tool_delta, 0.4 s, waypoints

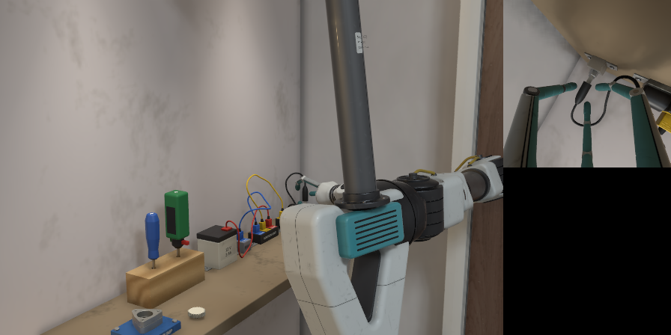R 155 517 1904, -41 23 88, -91 2 -42, 42, tips 0 -30 199, 22 13 199, -23 14 200. Base. Camera 590, 0 22 98, 100 2 0

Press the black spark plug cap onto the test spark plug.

R493498500499536501495t500504500i498499500m504498499 B500500500
